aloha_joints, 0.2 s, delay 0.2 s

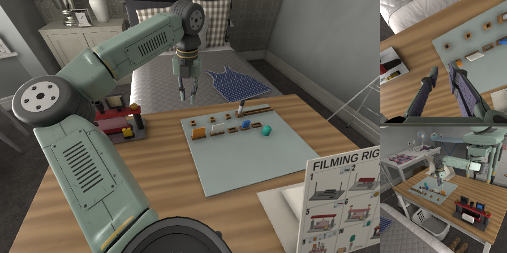R joints -38 108 74 94 70 104 -37, 715 -107 189, 0 0 -100, -39 -92 0, 24. Torso joints 600. Base. Head -12 46. Camera 235 -16 531, 68 -14 -72, -20 -98 0
[-0.656, 1.887, 1.300, 1.632, 1.229, 1.807, -0.654, 0.20, 0.600, 0.000, 0.000, 0.000, -0.202, 0.798]

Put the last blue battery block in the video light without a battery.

[-0.556, 1.868, 1.318, 1.632, 1.246, 1.790, -0.436, 0.20, 0.600, 0.000, 0.000, 0.000, -0.203, 0.798]
